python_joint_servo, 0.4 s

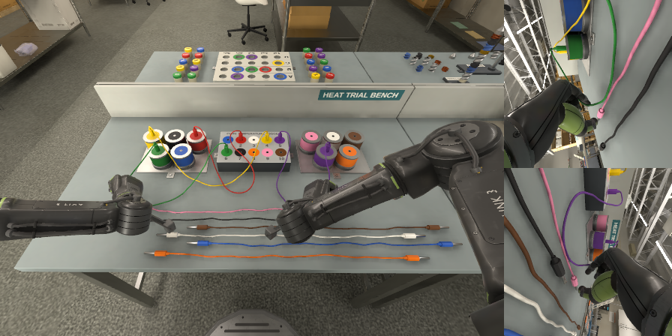R joints 83 23 -129 114 28 -109 86, 430 -223 37, 9 -78 -62, 100 7 6, 16, tips 15 25 125, 15 68 126, 7 44 75, -10 40 66, -21 39 60. L joints 74 56 -117 115 5 -92 65, 447 385 34, 9 78 -62, -100 7 -6, 16, tips 15 -25 124, 15 -68 125, 7 -44 75, -10 -40 66, -21 -39 60. Torso joints 425. Base. Head 0 50. Camera 100 2 590, 64 0 -77, 0 -100 0
right.servo_j([1.448, 0.397, -2.245, 1.983, 0.494, -1.901, 1.499])
right.gripper.move(0.016)
right.move_thumb(0.015, 0.025, 0.125)
right.move_index(0.015, 0.068, 0.126)
right.move_middle(0.007, 0.044, 0.075)
right.move_ring(-0.010, 0.040, 0.066)
right.move_little(-0.021, 0.039, 0.060)
left.servo_j([1.294, 0.980, -2.051, 2.012, 0.082, -1.601, 1.138])
left.gripper.move(0.016)
left.move_thumb(0.015, -0.025, 0.124)
left.move_index(0.015, -0.068, 0.125)
left.move_middle(0.007, -0.044, 0.075)
left.move_ring(-0.010, -0.040, 0.066)
left.move_little(-0.021, -0.039, 0.060)
torso.move(0.425)
base.move(0.000, 0.000, 0.000)
head.move(-0.001, 0.873)

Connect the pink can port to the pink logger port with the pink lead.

right.servo_j([1.437, 0.393, -2.248, 1.982, 0.491, -1.907, 1.504])
right.move_thumb(0.015, 0.024, 0.124)
right.move_little(-0.022, 0.039, 0.059)
left.servo_j([1.298, 0.991, -2.074, 2.007, 0.070, -1.588, 1.148])
left.move_middle(0.006, -0.044, 0.074)
left.move_ring(-0.010, -0.040, 0.065)
